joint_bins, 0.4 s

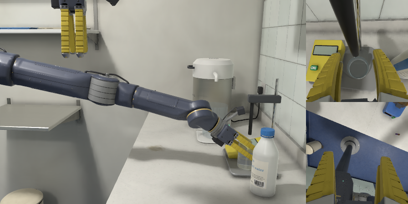R joints 123 33 -86 113 -98 123 -142, 429 -124 421, 0 0 -100, 5 -100 0, 110. L joints 78 -1 -90 23 -140 35 -144, 986 80 73, 82 -4 -57, -5 -100 0, 83. Camera 540 -857 468, 10 97 -22, 100 -10 0

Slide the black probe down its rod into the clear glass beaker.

128 128 128 128 128 128 128 255 143 152 117 184 114 157 147 191
